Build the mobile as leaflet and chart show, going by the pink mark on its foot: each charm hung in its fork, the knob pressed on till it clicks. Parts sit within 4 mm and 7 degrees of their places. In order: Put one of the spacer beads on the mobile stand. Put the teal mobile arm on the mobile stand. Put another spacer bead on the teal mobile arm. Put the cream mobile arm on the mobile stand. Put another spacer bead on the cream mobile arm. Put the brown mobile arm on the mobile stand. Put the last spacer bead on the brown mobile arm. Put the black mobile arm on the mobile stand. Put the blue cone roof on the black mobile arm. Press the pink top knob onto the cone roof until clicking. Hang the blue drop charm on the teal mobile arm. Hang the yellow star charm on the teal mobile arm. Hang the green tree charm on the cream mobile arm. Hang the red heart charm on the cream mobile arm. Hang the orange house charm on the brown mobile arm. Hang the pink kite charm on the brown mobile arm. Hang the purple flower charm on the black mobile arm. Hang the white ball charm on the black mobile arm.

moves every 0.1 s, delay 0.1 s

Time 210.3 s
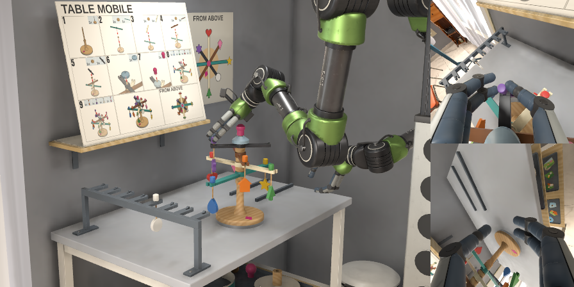C513 R581632701443572540539567436037t500472645i512527647m488526647e688568703 L500592686430566475496532595012t500513645i512480647m488488645e567582608

hold
hold
hold
Lt500497499m500505498
Lt500500499m500501500
Lt500502500i500498500m500498500
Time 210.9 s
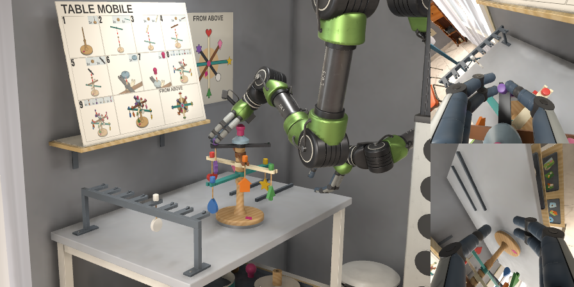C513 R581632701443572540539567436037t500472645i512527647m488526647e688568703 L501593686430566475496532595013t500514646i512480647m488487645e568582608

Lt500503500i500497500m500497500
Lt500504500i500495500m500496500
Lt500507500m500495500
Li500500499m500496501
Li500503500m500497501
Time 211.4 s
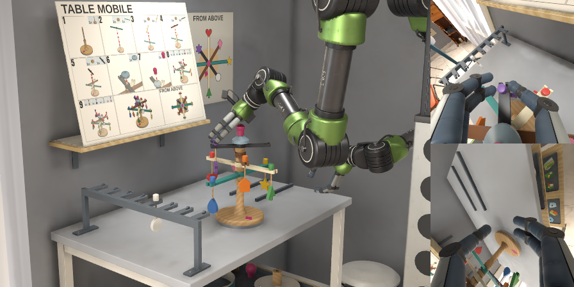C513 R581632701443572540539567436037t500472645i512527647m488526647e688568703 L501593686430566475496532595024t500520646i512476647m488482645e568582608

L502495499t500501500m500498501
L504485500m500498501
L504478496500502500500
L500475487501505501500
L489484472501510501500
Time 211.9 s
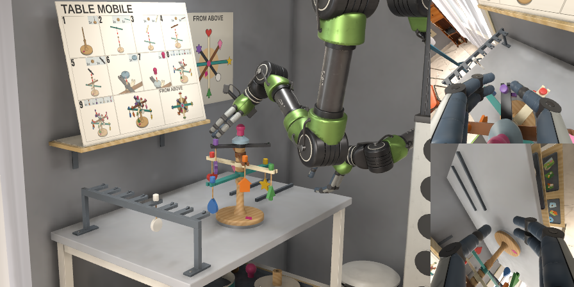C513 R581632701443572540539567436037t500472645i512527647m488526647e688568703 L502588686429566476497532595026t500522646i512479647m488480647e567582609

L476496457501516501500
L466509446501520501500
L462518442500522501500
L462523443500522501500
L463527445499522501500
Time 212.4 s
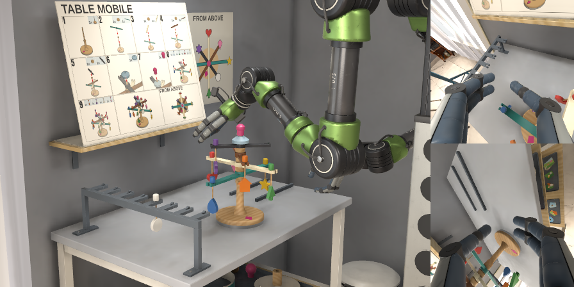C513 R581632700443572540539567436037t500472645i512527647m488526647e688568703 L489589666425566496522531593026t500522646i512479647m488479647e573584592

L465530446499522501500
L466532446499522501500
L466532447500520501500
L466532449500518502500
L470530459500514501500
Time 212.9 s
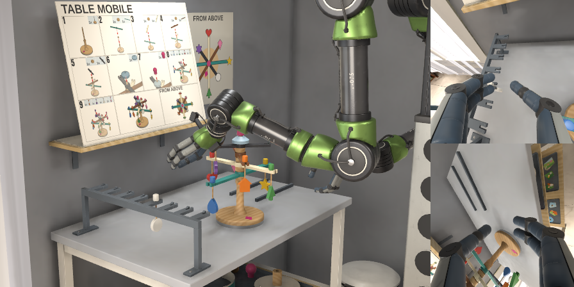C513 R581632700443572540539567436037t500472645i512527647m488526647e688568703 L473603643427565520551531580026t500522646i512479647m488479647e583583587

L476527474500509501500
L484520488500505500500
L492511495
hold
hold
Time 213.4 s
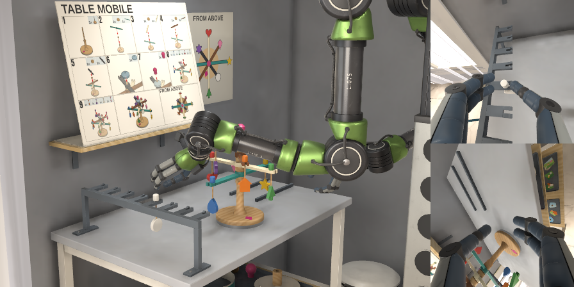C513 R581632700443572541539567436037t500472645i512527647m488526647e688568703 L465613634430565529560531574026t500522646i512479647m488479647e578584591

hold
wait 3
L500499501
hold
hold
hold
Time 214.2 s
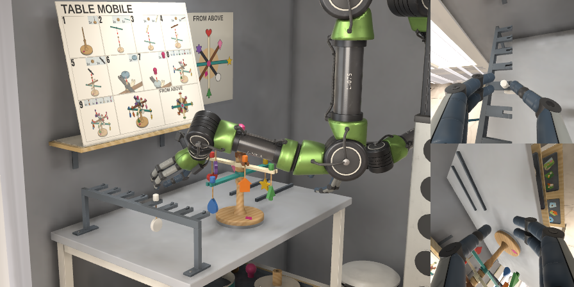C513 R581632700443572541539567436037t500472645i512527647m488526647e688568703 L465613635429565529559532574026t500522646i512479647m488479647e578584591

L496508502t500499500i500501500m500501500
L491517504501499501500t500496499i500504499m500503499
L489521505t500499500i500501500m500501500
L490519504
L494512503
hold
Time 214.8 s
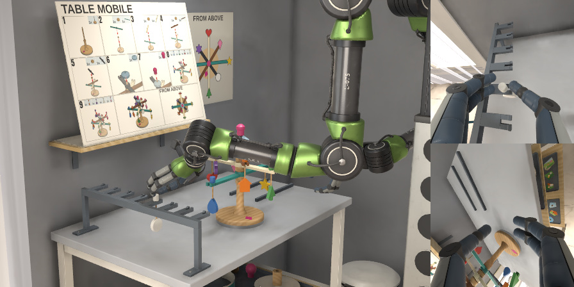C513 R581632700443572541539567436037t500472645i512527647m488526647e688568703 L461619636429564529558532575023t500520645i512481647m488481646e575584591

hold
hold
Lt500494501m500504501
Lt500492499m500509497
Lt500491499m500509497
Lt500490498m500509497
